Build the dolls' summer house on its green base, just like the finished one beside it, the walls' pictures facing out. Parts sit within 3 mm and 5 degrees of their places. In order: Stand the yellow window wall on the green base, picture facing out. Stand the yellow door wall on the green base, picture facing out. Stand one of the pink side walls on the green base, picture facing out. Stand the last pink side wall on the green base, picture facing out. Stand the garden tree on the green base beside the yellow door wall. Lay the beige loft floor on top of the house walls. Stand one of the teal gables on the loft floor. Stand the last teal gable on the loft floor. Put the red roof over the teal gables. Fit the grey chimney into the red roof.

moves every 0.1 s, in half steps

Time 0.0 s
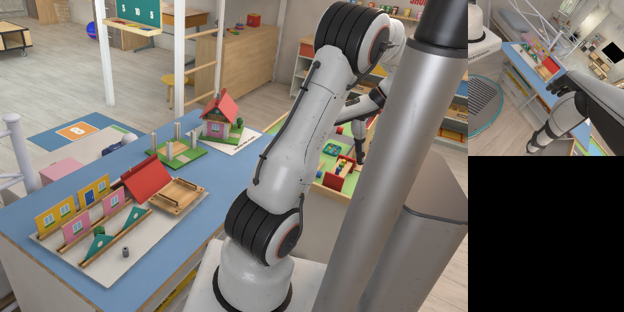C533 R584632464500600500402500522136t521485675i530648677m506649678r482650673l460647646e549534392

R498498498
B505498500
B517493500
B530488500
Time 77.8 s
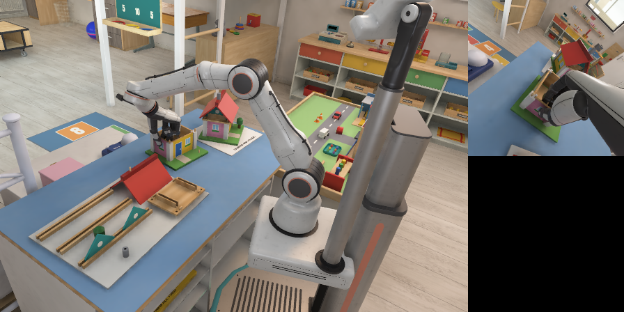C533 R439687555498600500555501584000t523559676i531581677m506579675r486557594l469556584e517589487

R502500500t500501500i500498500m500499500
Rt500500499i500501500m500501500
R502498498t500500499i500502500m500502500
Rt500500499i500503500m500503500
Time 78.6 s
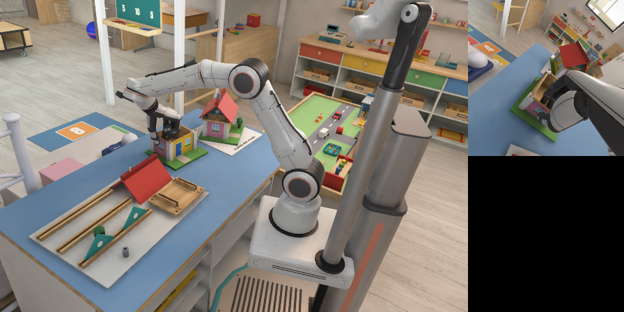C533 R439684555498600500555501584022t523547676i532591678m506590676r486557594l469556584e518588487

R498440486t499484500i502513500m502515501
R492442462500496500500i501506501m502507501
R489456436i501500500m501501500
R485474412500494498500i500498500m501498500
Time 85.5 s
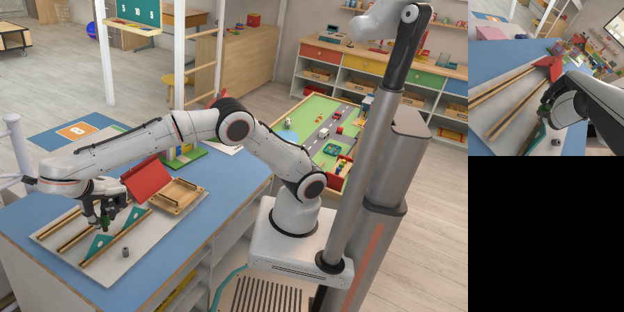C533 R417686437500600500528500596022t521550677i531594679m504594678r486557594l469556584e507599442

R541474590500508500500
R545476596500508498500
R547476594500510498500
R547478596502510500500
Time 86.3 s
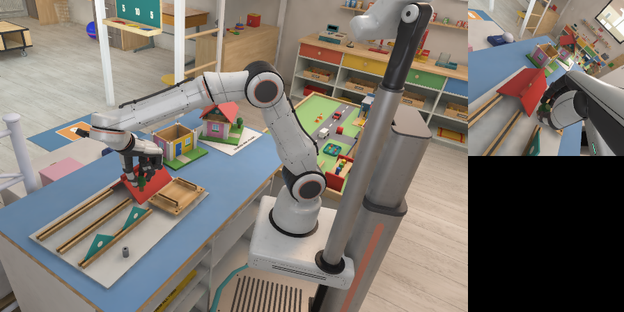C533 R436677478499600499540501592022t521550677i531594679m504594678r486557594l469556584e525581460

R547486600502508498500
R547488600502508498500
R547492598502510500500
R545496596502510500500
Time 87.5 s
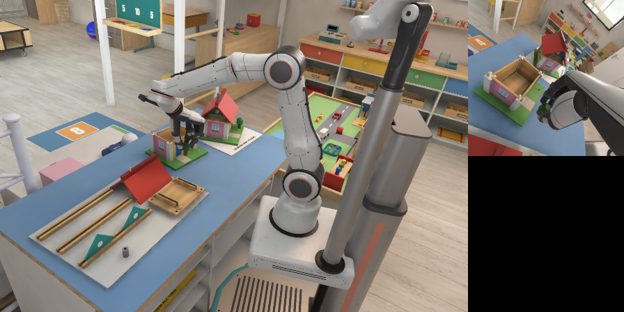C533 R465679541500600499556501583022t521550677i531594679m504594678r486557594l469556584e540575477

R543518594504508500500
R541518590502508500500
R535518578502508500500
R527516560504506500500
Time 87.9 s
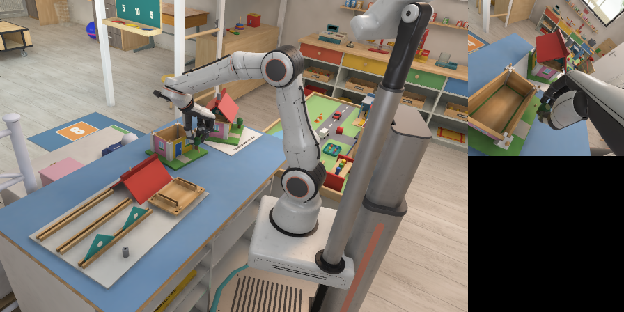C533 R473682558500600499560501580022t521550677i531594679m504594678r486557594l469556584e539576484

R516512536504504500500
R508506518
hold
hold
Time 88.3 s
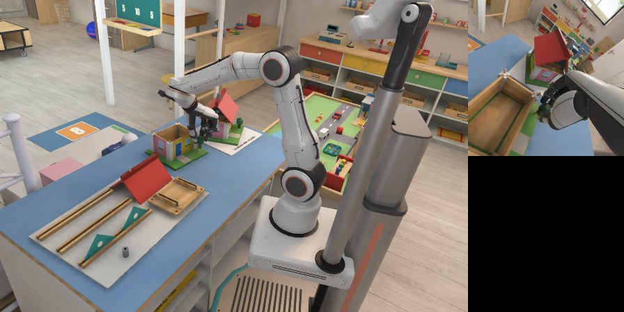C533 R476685566500600500562500578022t521550677i531594679m504594678r486557594l469556584e538577486

hold
R502500500
hold
hold
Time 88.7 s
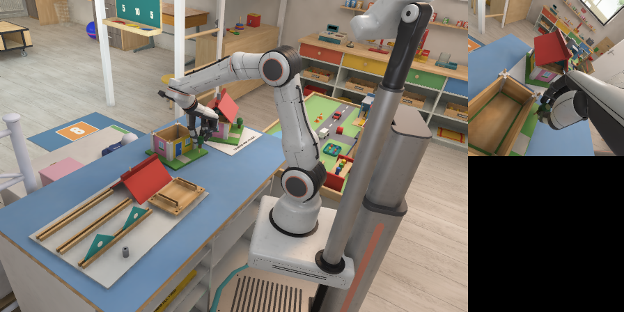C533 R476685566500600500562500578022t521550677i531594679m504594678r486557594l469556584e538577486

hold
hold
hold
R500498498
R500500496
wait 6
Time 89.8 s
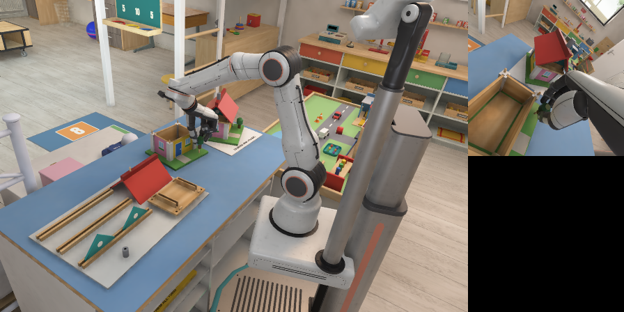C533 R476685565500600500562500578022t521550677i531594679m504594678r486557594l469556584e538577486

R500500500502500498500
R498504500504500496500
R496508498504500496500
R496508498
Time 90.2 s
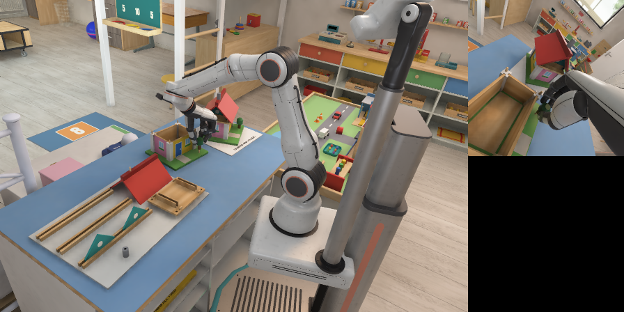C533 R475687565502600502562497578022t521550677i531594679m504594678r486557594l469556584e537578486

R500506500502500500500
R502506500
R502508500
R502508500
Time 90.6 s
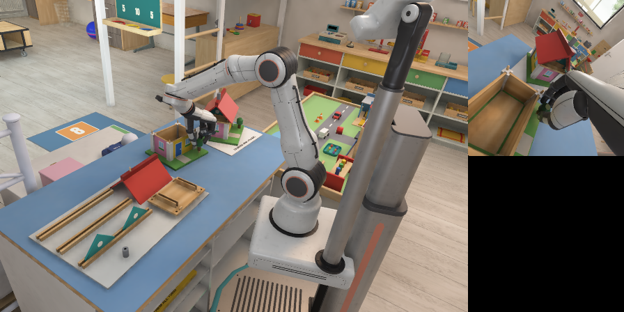C533 R475688565502600503562496578022t521550677i531594679m504594678r486557594l469556584e536578486

R502508500
R502508498
R502508498
R502506498
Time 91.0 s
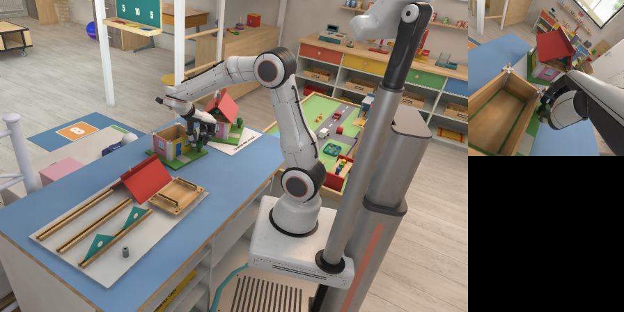C533 R475690565502600503562496578022t521550677i531594679m504594678r486557594l469556584e535578487

R502506500
R502506500
R502504500
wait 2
R502502498t500507498i500497499m500496499
Rt500501500i500499500m500499500
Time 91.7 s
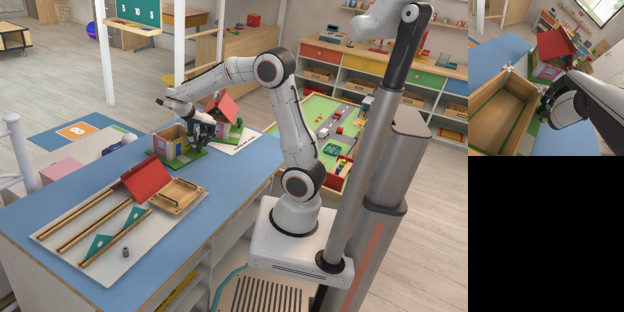C533 R475692565502600503562496578022t521550677i531594679m504594678r486557594l469556584e534579487

Rt500499500i500501500m500501500
R500500500t500498500i500502500m500502500
R500498500t500498500i500502500m500502500
R502494500t500498500i499503500m500502500
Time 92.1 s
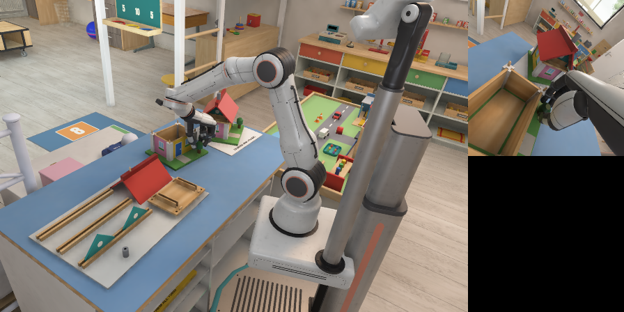C533 R475692565502600503562496578027t521548677i532596679m504596678r486557594l469556584e534579487

R502486500t500490500i500506500m501507500
R502478498t500483499i501510499m503512499
R500466488t500480499i502514499m504516499
R498460474t500481500i502515500m503517500
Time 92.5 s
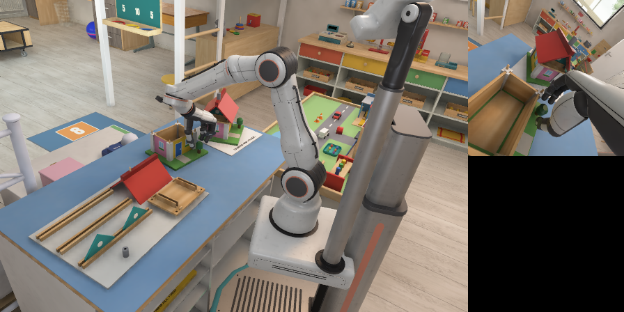C533 R475689565502600503562496578049t521535677i532605678m506607678r486557594l469556584e536578486

R495468448500496500500t500482500i501516500m502517500
R493480424498494500500t500483500i501516500m501516500
R491490408498496500500t500483500i500516500m501516500
R489498400498496500500t500483500i500516500m500516500
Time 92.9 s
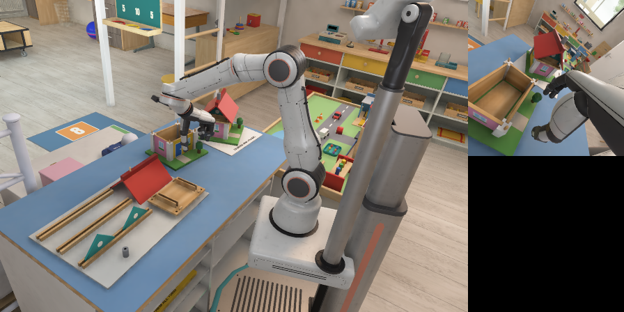C533 R473683550501600503560497580100t521509677i534629678m509632678r486557594l469556584e541575479

R489500394498494500500t500483500i500515500m500517500
R489500394496494500500t500483499i500513499m500512500
R489500396496494500500t500488498i500508499
R489502396496494502500
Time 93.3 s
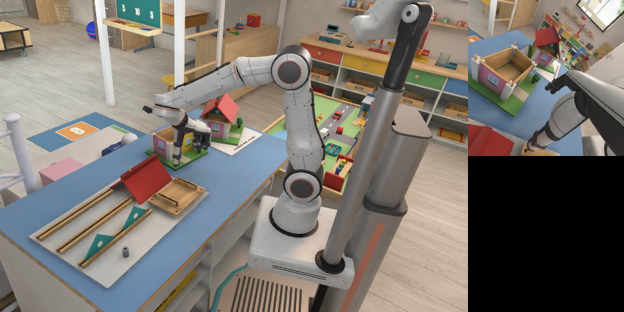C533 R470683527501600503556497583136t521487676i534648677m509649678r486557594l469556584e544573472

R489500396496494502500
R489500396496494500500
R487500398496494500500
R489502398494496500500
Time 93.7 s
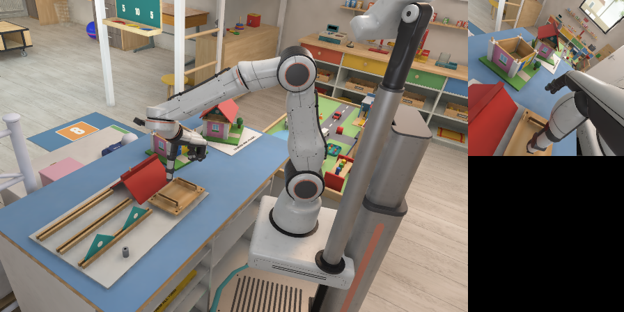C533 R468683505501600503552498585136t521485675i534647678m509649678r486557594l469556584e546572467

R491504408494496500500
R491508426496496502500
R494510452
R498510474496498500500
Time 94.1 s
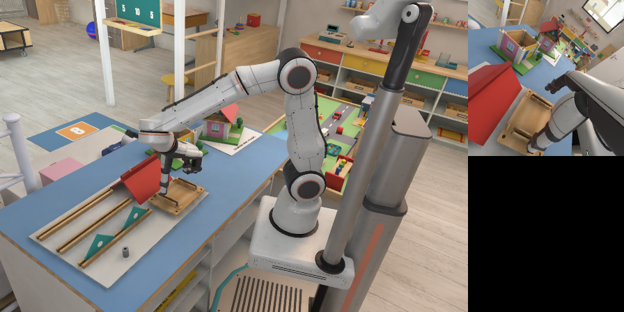C533 R466684489500600501550499586136t521485675i534646678m509649678r486557594l469556584e544573464

hold
R500500498
hold
hold
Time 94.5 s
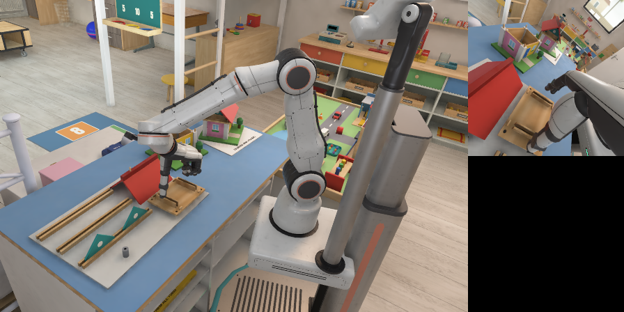C533 R465685487500600500550500587136t521485675i534646678m509649678r486557594l469556584e544573464

hold
hold
R500500502
hold
R502500502
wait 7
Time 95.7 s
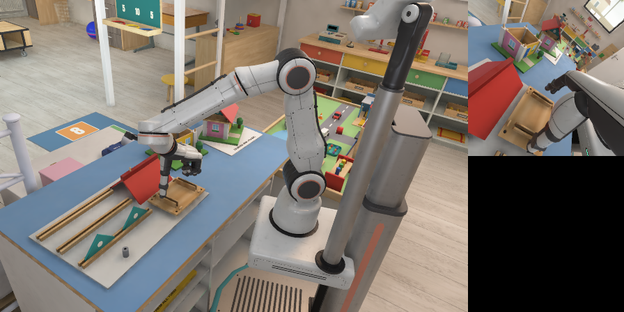C533 R465685487500600500550500587136t521485675i534646678m509649678r486557594l469556584e544573464

R500504502
R500512504
R500522504
R500528504
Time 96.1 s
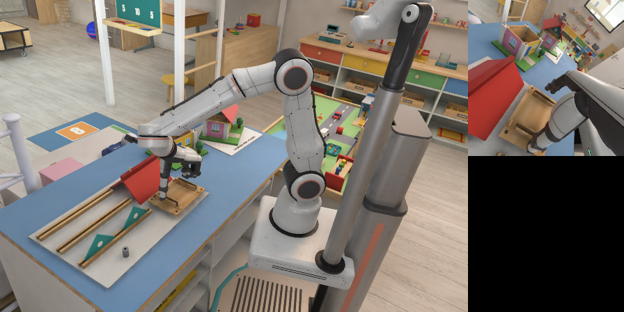C533 R465689488500600500550500587136t521485675i534646678m509649678r486557594l469556584e542573464

R500528504
R500524504
R502516502
R502508500
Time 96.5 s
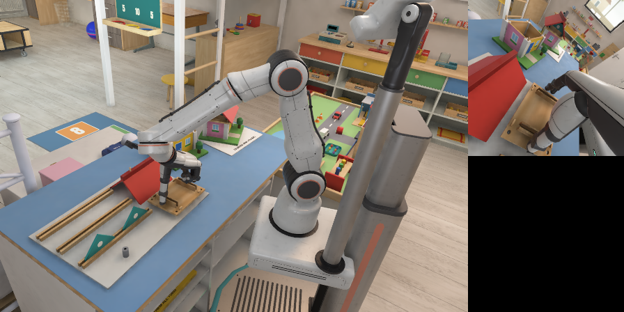C533 R465694488500600500550500587136t521485675i534646678m509649678r486557594l469556584e539574464

R502502500
hold
hold
Rt502504502i496504499m497497500
Rt503510502i497504499m497492501
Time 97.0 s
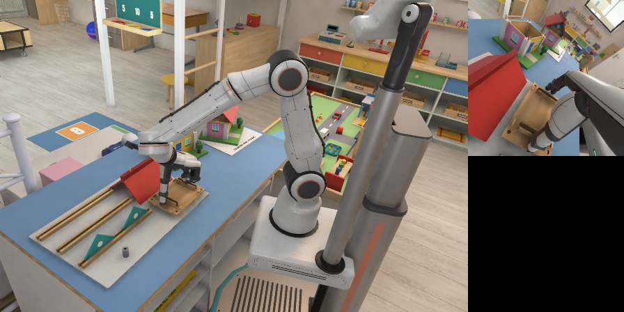C533 R465694488500600500550500587136t522487676i531649677m507647678r486557594l469556584e539574464

Rt503519504i499492502m497492501
Rt500502500i504492503m497493501
Rt501503499i504492502m497491500
Rt501509500i503492502m497491500
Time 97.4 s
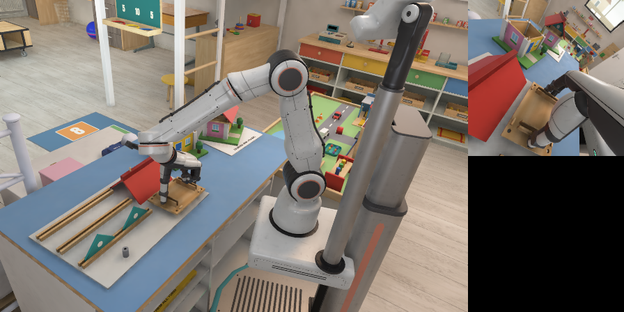C533 R465694488500600500550500587126t524492676i534640680m503639679r486557594l469556584e539574464

Rt501510501i503491502m497491500
Ri503492502m498491500
Ri503492502
Rt501512502i501494501m500494500
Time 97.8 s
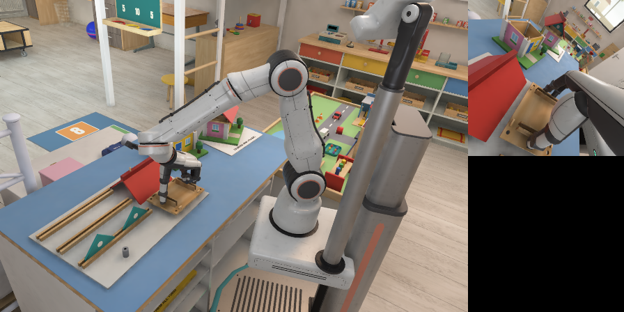C533 R465694488500600500550500587124t524490676i537636681m501635679r486557594l469556584e539574464

hold
hold
R500492502
R500480504
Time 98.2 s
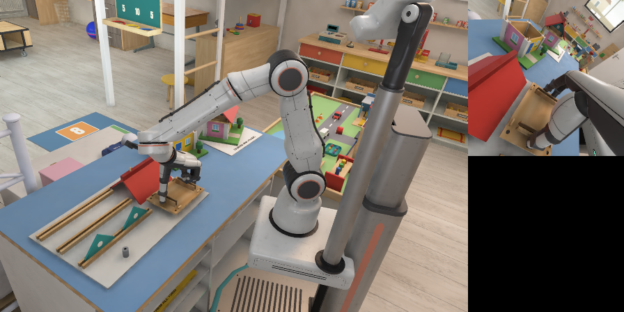C533 R465693488500600500550500587124t525490676i537636681m501635679r486557594l469556584e539574464

R498466516
R496454532500502500500
R491448552500504500500
R487444568500504500500
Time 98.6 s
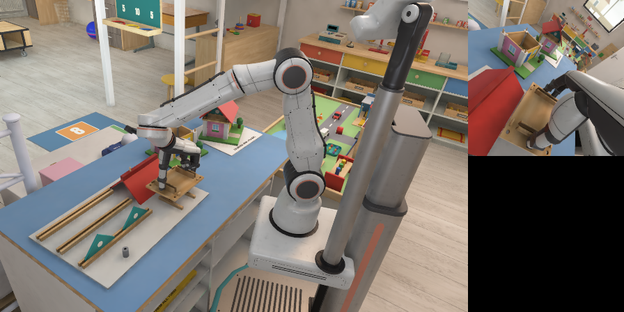C533 R463683497500600500551500586124t525490676i537636681m501635679r486557594l469556584e542573466

R485444580500504500500
R485448586502504500500
R485452592502506500500
R485458592502506500500
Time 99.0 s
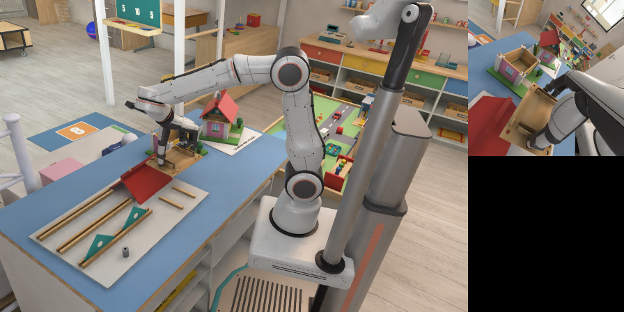C533 R460673513500600499554501584124t525490676i537636681m501635679r486557594l469556584e542573470

R483466594502504500500
R481476598502506500500
R483486598502506500500
R483492600504504502500
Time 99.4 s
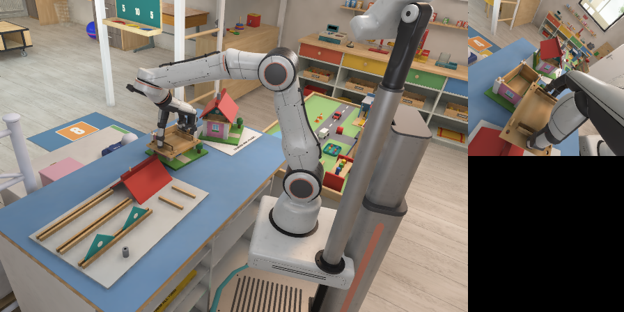C533 R456668537501600499558500582123t525490676i537636681m501635679r486557594l469556584e536576476

R483494600504504502500
R481496600502506502500
R481498600502506502500
R483498596502506500500
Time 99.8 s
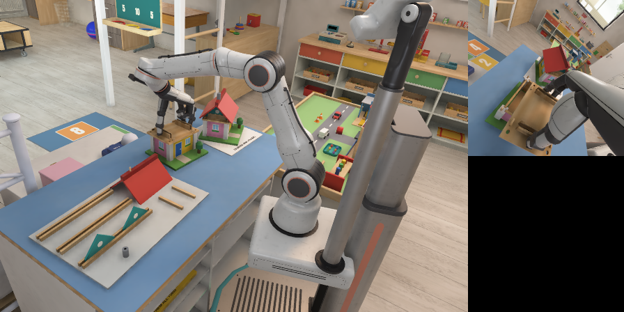C533 R452667559501600499561500579123t525490676i537636681m501635679r486557594l469556584e528581485

R487500580
R489502560504502502500
R494502534
R498502514
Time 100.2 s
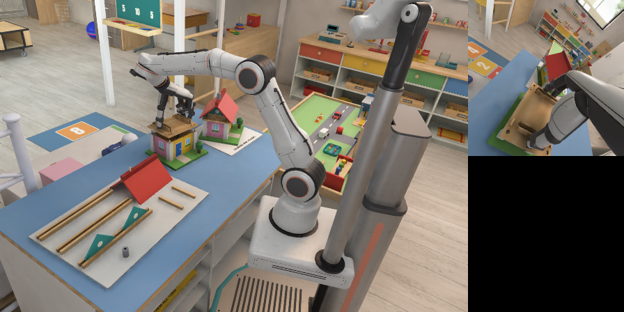C533 R450668570501600500562500578123t525490676i537636681m501635679r486557594l469556584e522587492

R500502502
hold
hold
hold
hold
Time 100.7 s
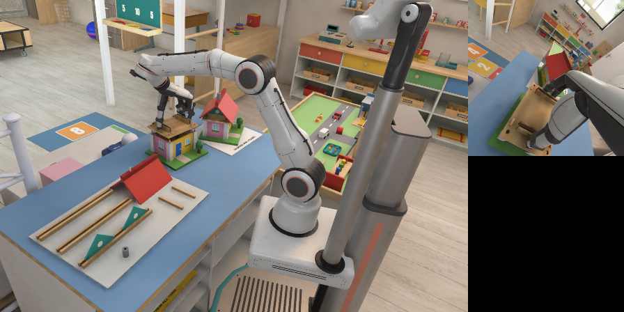C533 R450668571500600500562499578123t525490676i537636681m501635679r486557594l469556584e522587492

R502498498500502500500
R502498496
hold
hold
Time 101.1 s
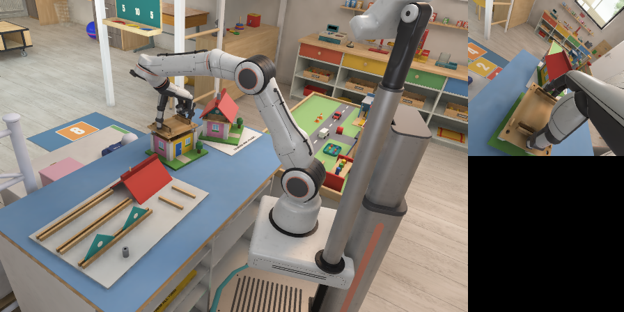C533 R450668570501600500563499578123t525490676i537636681m501635679r486557594l469556584e522587492

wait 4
R502498498500500498500
R502502496500500494500
R502506494500500494500
R502506496
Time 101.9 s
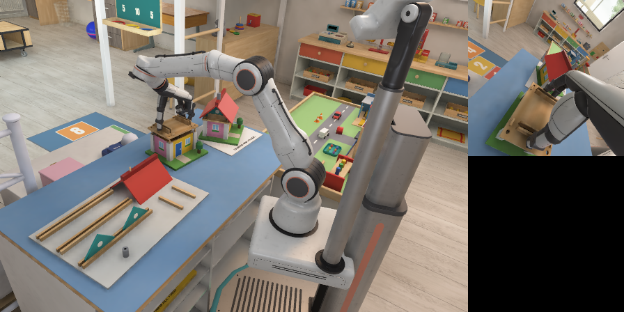C533 R450669570504600500563498578123t525490676i537636681m501635679r486557594l469556584e521588492

R502506498
R502506500
R502506500
R502506500
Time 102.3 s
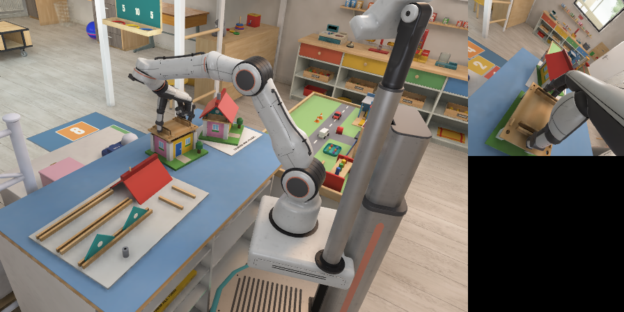C533 R450671570504600500563497578123t525490676i537636681m501635679r486557594l469556584e520588492

R502508500
R502498500
hold
hold
